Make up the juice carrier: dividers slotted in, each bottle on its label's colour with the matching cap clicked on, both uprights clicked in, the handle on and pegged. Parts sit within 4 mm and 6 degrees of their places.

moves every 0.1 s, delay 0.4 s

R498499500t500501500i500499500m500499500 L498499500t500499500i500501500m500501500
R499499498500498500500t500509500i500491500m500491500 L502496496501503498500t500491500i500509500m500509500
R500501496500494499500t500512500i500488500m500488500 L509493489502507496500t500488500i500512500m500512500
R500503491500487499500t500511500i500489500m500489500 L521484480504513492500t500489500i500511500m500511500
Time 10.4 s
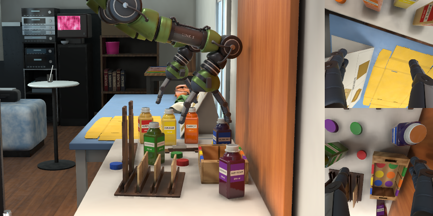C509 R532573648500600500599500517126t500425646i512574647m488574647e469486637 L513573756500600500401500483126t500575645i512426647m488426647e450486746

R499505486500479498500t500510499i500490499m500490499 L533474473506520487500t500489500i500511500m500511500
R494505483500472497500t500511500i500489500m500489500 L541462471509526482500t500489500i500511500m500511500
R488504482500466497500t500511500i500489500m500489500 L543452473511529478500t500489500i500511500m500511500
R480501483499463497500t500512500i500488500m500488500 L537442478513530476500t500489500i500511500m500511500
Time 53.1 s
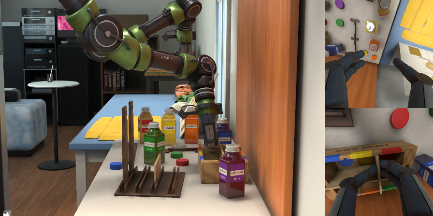C509 R535590627514598513502486599002t500489645i512508646m488508646e455506596 L519538727500600500485500599060t500539646i512462647m488462647e445517688

R494490469496467506500t500497501
R485492457498464504500
R471491448499463502500
R459489443501463501500
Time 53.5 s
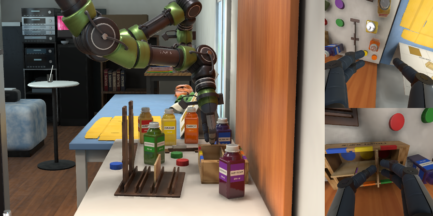C509 R535582627509599513489488599012t500484645i512513646m488513646e454508595 L519538727500600500485500599060t500539646i512462647m488462647e445517688

R448488442501463499500t500499500m500501501
R442488443501463498500
R437491447500462498500
R436494451500462498500
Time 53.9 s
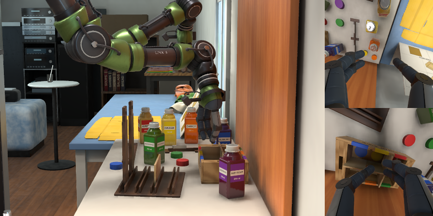C509 R530580614499599512454489588017t500482646i512516646m488516646e441517584 L519538727500600500485500599060t500539646i512462647m488462647e445517688

R438498457498462499500
R444502464497463500500
R457505475496465502500
R470507484495468503500
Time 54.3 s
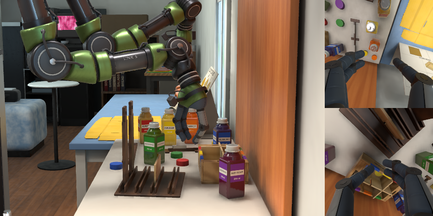C509 R513577597496599513424488564018t500482646i512516646m488517647e417524572 L519538726500600500485500599060t500539646i512462647m488462647e445517688

R484508492496475504500
R493509496497483503500
R497506498499490502500
hold
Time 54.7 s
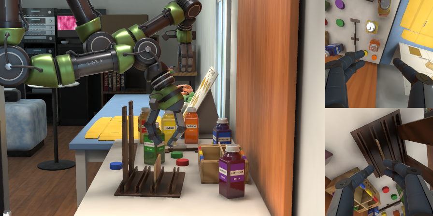C509 R496577587491599507405489530018t500482646i512516646m488517647e400524567 L519538726500600500485500599060t500539646i512462647m488462647e445517688

R499501500500498501500
R499500500
hold
hold
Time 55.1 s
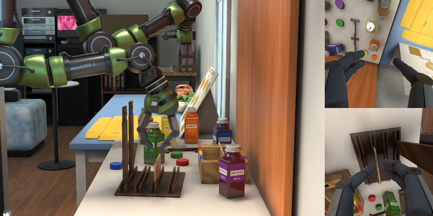C509 R494580585487599502402487512018t500482646i512516646m488517647e399524567 L519538726500600500485500599060t500539646i512462647m488462647e445517688

hold
hold
R499500500
hold
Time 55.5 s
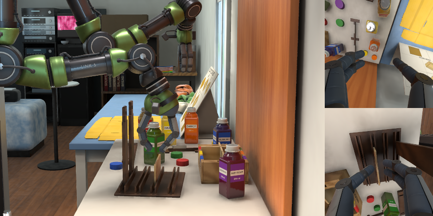C509 R494580585486599502402486511018t500482646i512516646m488517647e400524567 L519538726500600500485500599060t500539646i512462647m488462647e445517688

R499500501
hold
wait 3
R499509500
R499518500
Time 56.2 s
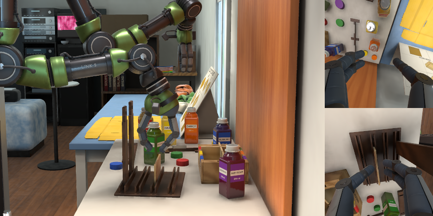C509 R494580585486599502402486511018t500482646i512516646m488517647e400524567 L519538726500600500485500599060t500539646i512462647m488462647e445517688

R499525500
R499526499
R499522499499499499500
R499517499
R499510500
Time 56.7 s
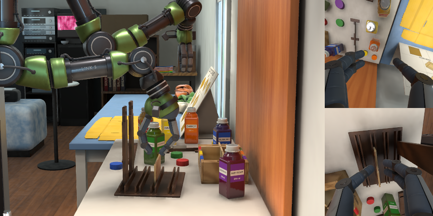C509 R494584586486599502402486511018t500482646i512516646m488517647e400524567 L519538726500600500485500599060t500539646i512462647m488462647e445517688

R499505500500500500500
hold
hold
hold
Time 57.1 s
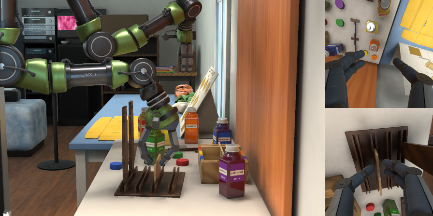C509 R494590585487599501401486511018t500482646i512516646m488517647e400524567 L519538726500600500485500599060t500539646i512462647m488462647e445517688

Rt500505500i500496501m500494500
hold
Rt500505500i500496501m500494500
Rt500506500i500494500m500494500
Rt500505500i500494500m500494500
Rt500506500i500493500m500494500
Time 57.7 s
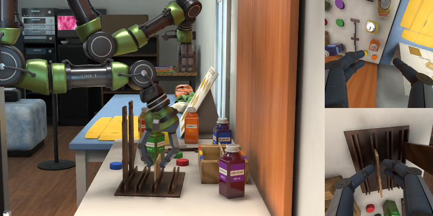C509 R494591586486599501402486511014t500484646i512515647m488515647e400524567 L519538726500600500485500599060t500539646i512462647m488462647e445517688

Rt500505498i500495498m500495498
Rt500517491i500487493m500487493
Rt500526483i500480488m500479488
Rt500529481i500477487m500476486
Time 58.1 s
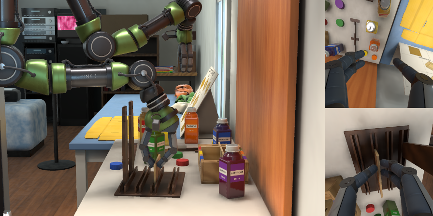C509 R494591585486599501402486511003t500489646i512509647m488509648e400524567 L519538726500600500485500599060t500539646i512462647m488462647e445517688

R499494499
R499485499t500527483
R499475499501503499500
R500468500501508498500
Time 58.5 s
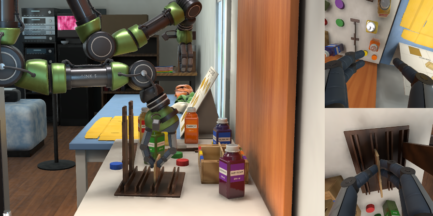C509 R494591585486599501402486511000t500492644i512508646m488508647e400524567 L519538726500600500485500599060t500539646i512462647m488462647e445517688

R503466501502517497500
R508467505502526497500
R517470510501532498500
R528473516500536500500
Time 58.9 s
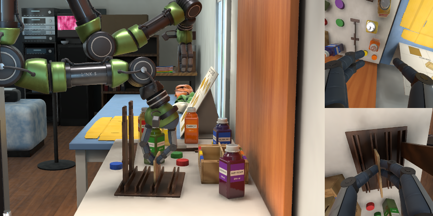C509 R494586585487599502402487512000t500492644i512508646m488508647e399524567 L519538726500600500485500599060t500539646i512462647m488462647e445517688

R540475521500538502500
R550477526500538503500
R557478530500538504500
R562480533500538505500
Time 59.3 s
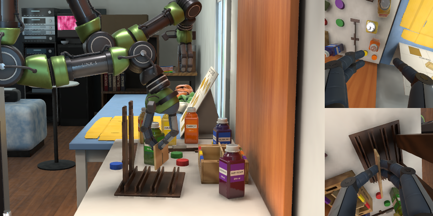C509 R497577587491599507408489537000t500492644i512508646m488508647e404525568 L519538726500600500485500599060t500539646i512462647m488462647e445517688

R561482536500538505500
R557486536500539505500
R547490535499539503500
R536496532499539502500
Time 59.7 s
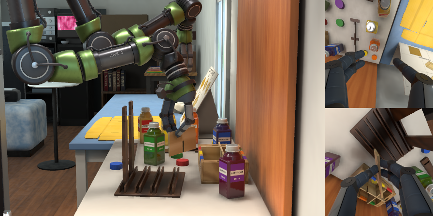C509 R512570595490599510430486570000t500492644i512508646m488508647e427522576 L519538726500600500485500599060t500539646i512462647m488462647e445517688

R524501525499537499500
R513506517498534496500
R505510510498527495500
R501514505499518496500
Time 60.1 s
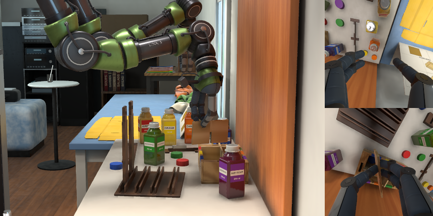C509 R529566607490599514465483592000t500492644i512508646m488508647e449513585 L519538727500600500485500599060t500539646i512462647m488462647e445517688

R500514501
hold
Rt500526484i500476487m500475486
R499501499
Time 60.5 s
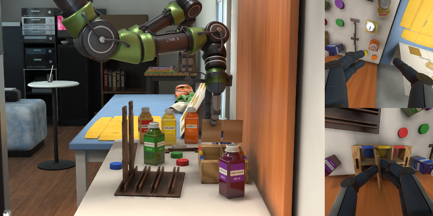C509 R534569612498599514498486599000t500492644i512508646m488508647e455509589 L519538727500600500485500599060t500539646i512462647m488462647e445517688

hold
hold
hold
hold
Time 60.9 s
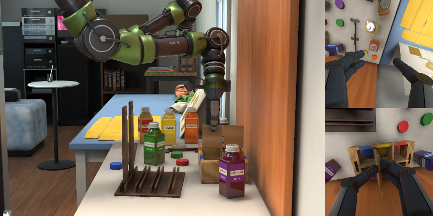C509 R535572613500599514503486599000t500492644i512508646m488507647e455509589 L519538727500600500485500599060t500539646i512462647m488462647e445517688

hold
R499499498
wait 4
R498500499500500499500
R497502500500500497500
R496505500501500496500
R495506500501500495500
R496506500
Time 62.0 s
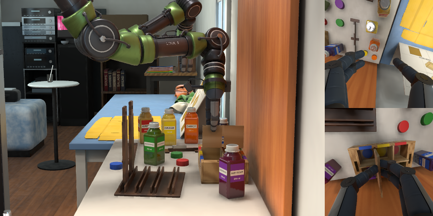C509 R535572613500599514503486599000t500492644i512508646m488507647e455509589 L519538727500600500485500599060t500539646i512462647m488462647e445517688

R497504500
R498503499
R499503498
R499503498
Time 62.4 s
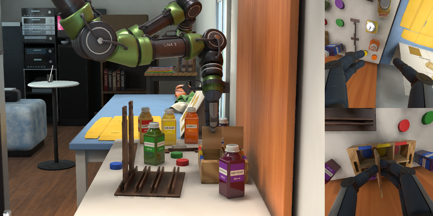C509 R534573613504599515502485599000t500492644i512508646m488507647e452511588 L519538727500600500485500599060t500539646i512462647m488462647e445517688

R499503499
R499504499
R500504499
R500504500
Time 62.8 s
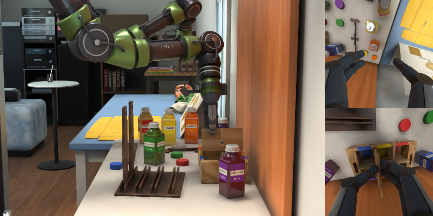C509 R534575613505599515502485599000t500492644i512508646m488507647e451511588 L519538727500600500485500599060t500539646i512462647m488462647e445517688

R500504501500501500500
R499503500
R499502499500500500500
R499500497500499499500
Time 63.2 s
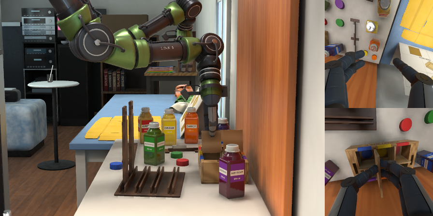C509 R534576613505599515502485599000t500492644i512508646m488507647e452511588 L519538727500600500485500599060t500539646i512462647m488462647e445517688

hold
R499500498
hold
R498501500
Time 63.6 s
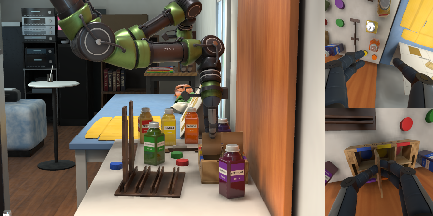C509 R534577613505599515503485599000t500492644i512508646m488507647e452511588 L519538727500600500485500599060t500539646i512462647m488462647e445517688

R498501501500501500500
hold
R498500499500500500500m500474485
hold
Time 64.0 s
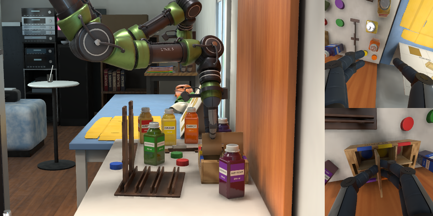C509 R534577613506599515502485599000t500492644i512508646m488507647e452511588 L519538727500600500485500599060t500539646i512462647m488462647e445517688

R497500498
R498500499500499501500
R498500499500498501500
R499500499500499502500
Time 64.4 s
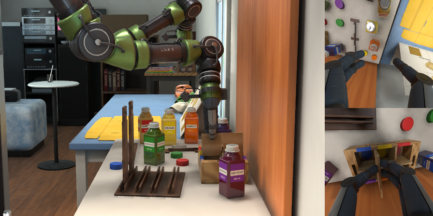C509 R534578613506599515502485599000t500492644i512508646m488507647e451511588 L519538727500600500485500599060t500539646i512462647m488462647e445517688

hold
R500500499500502501500
R500500498500503501500
hold
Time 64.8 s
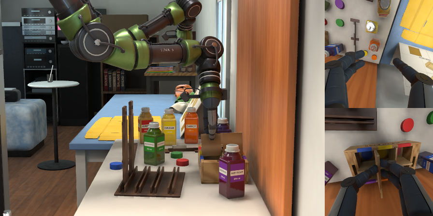C509 R533578613505599515501485599000t500492644i512508646m488507646e452511588 L519538727500600500485500599060t500539646i512462647m488462647e445517688

R500500499500500501500
R500500500500498501500
R500500500500497501500
hold
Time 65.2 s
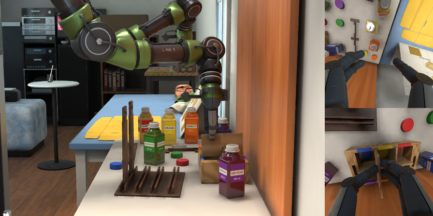C509 R534578613504599515503485599000t500492644i512508646m488507646e453510588 L519538727500600500485500599060t500539646i512462647m488462647e445517688

R499500499500500501500
R499500498500502501500
R500501498501503501500
R500502498501502501500
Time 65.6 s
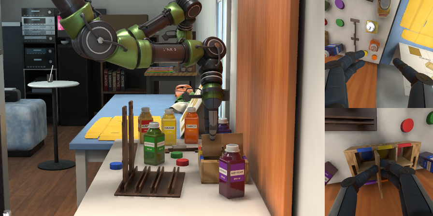C509 R534578613502599515501485599000t500492644i512508646m488507646e453510588 L519538727500600500485500599060t500539646i512462647m488462647e445517688

R501502499500500501500
R500502499500499501500
Rt500525485
hold
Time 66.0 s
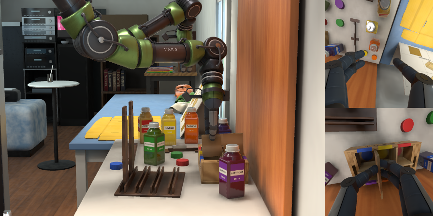C509 R534579613502599515504485599000t500492644i512508646m488507646e454509588 L519538727500600500485500599060t500539646i512462647m488462647e445517688

R499500499
hold
hold
R499494499
R499489499
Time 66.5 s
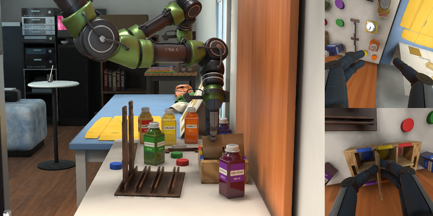C509 R534579613501599515503485599000t500492644i512508646m488507646e455509589 L519538727500600500485500599060t500539646i512462647m488462647e445517688

R498484499
R498483499
R498484499
R499487499
R499491499
hold
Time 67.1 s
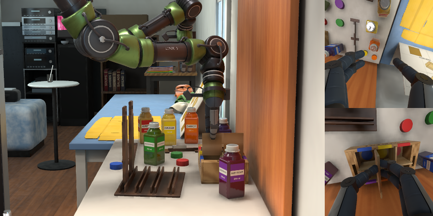C509 R534576613501599515503485599000t500492644i512508646m488507646e454509588 L519538727500600500485500599060t500539646i512462647m488462647e445517688

hold
hold
hold
R498500499500500499500
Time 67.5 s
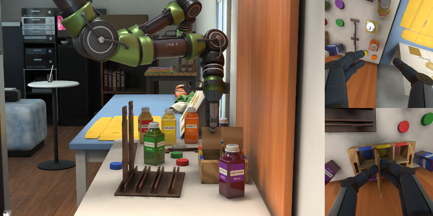C509 R534572613501599515503485599000t500492644i512508646m488507646e454509588 L519538727500600500485500599060t500539646i512462647m488462647e445517688

R497503500500500498500
R496505500500499497500
R497505499500499497500
R498505498
R499503499
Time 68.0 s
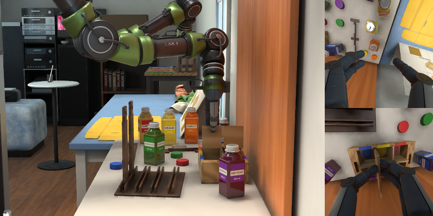C509 R534572613501599515503485599000t500492644i512508646m488507646e454510588 L519538727500600500485500599060t500539646i512462647m488462647e445517688

R499503501
R499503501
R499503500
R499503499
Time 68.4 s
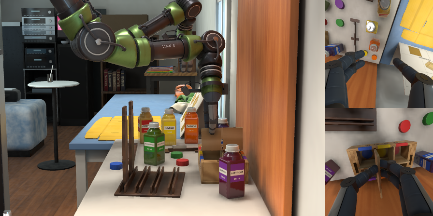C509 R534574612504599515502485599000t500492644i512508646m488507646e452511588 L519538727500600500485500599060t500539646i512462647m488462647e445517688

R500504498
R500504498
R500504497
R499503498
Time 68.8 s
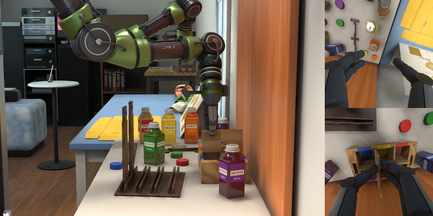C509 R534575613504599515502485599000t500492644i512508646m488507646e452511588 L519538727500600500485500599060t500539646i512462647m488462647e445517688

R499502499500500499500
R498501501i500475486
R498501502500501499500
hold
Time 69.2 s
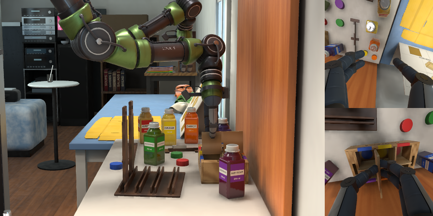C509 R534577612504599515502485599000t500492644i512508646m488507646e453510588 L519538727500600500485500599060t500539646i512462647m488462647e445517688

R499501500500500500500
R499500498
R499500497500499500500
hold
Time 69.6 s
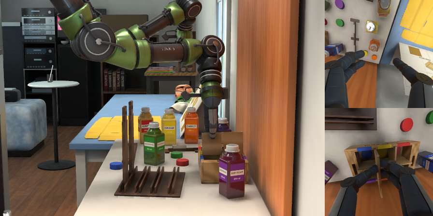C509 R534577613504599515502485599000t500492644i512507646m488507646e452511588 L519538727500600500485500599060t500539646i512462647m488462647e445517688

hold
R498500499
R497500500
R497501500500501501500
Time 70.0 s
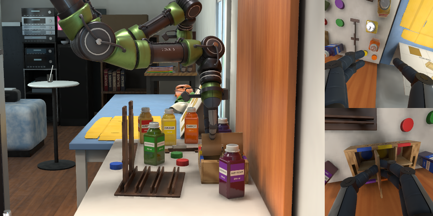C509 R534578613504599515501485599000t500492644i512507646m488507646e452511588 L519538727500600500485500599060t500539646i512462647m488462647e445517688

R498500499500502501500
R499500499
R499500499500500501500
R499500500500498501500
R500500500500497501500
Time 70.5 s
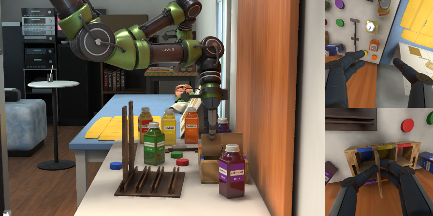C509 R533578613504599515502485599000t500492644i512507646m488507646e452511588 L519538727500600500485500599060t500539646i512462647m488462647e445517688

R500500500500498501500
R500500499
R499500498500502501500
R499500498501503501500
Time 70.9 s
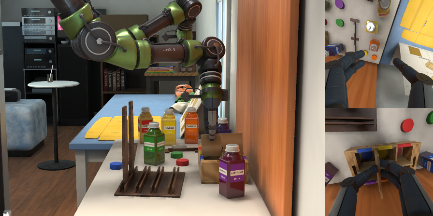C509 R534578613503599515502485599000t500492644i512507646m488507646e453510588 L519538727500600500485500599060t500539646i512462647m488462647e445517688

hold
R499500499500501501500
R500500499500499501500
R500500500500497502500
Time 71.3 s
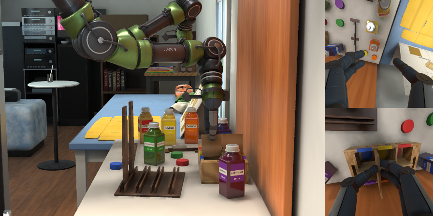C509 R534578613502599515502485599000t500492644i512507646m488507646e454510588 L519538727500600500485500599060t500539646i512462647m488462647e445517688

R500500500
R500501499500500501500
hold
hold
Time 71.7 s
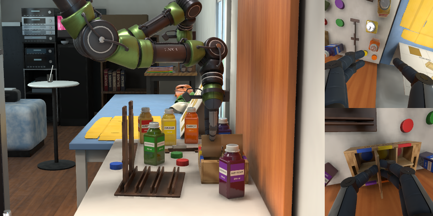C509 R534579613501599515503485599000t500492644i512507646m488507646e455509589 L519538727500600500485500599060t500539646i512462647m488462647e445517688

R499500499
hold
hold
hold
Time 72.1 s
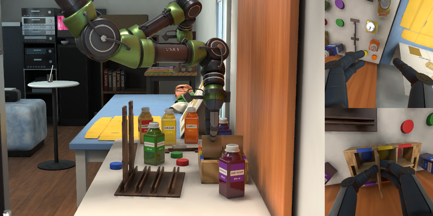C509 R534579613500599515502485599000t500492644i512507646m488507646e455508589 L519538727500600500485500599060t500539646i512462647m488462647e445517688

R499500499
R499502499
R499504499
R499506499
R499506499
R499507499
R499506499
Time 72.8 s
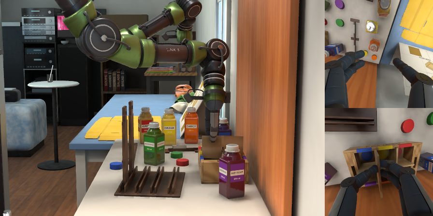C509 R534580613500599515502485599000t500492644i512507646m488507646e456508589 L519538727500600500485500599060t500539646i512462647m488462647e445517688

R499507499
R499507499
R499507499
R499506499
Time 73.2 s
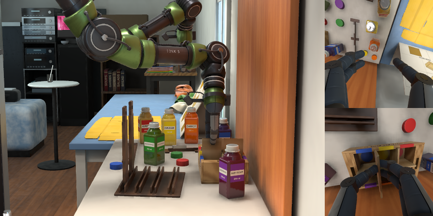C509 R534582613500599515502485599000t500492644i512507646m488507646e456508589 L519538727500600500485500599060t500539646i512462647m488462647e445517688

R499506499
R499506499
R499507499
R499507499
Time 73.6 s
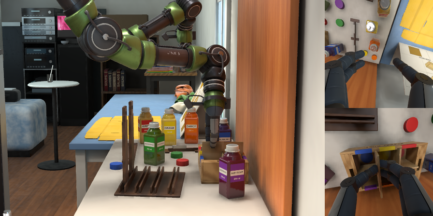C509 R534584613500599515502485599000t500492644i512507646m488507646e457507589 L519538727500600500485500599060t500539646i512462647m488462647e445517688

R499507499
R499506499
R499507499
R499506499
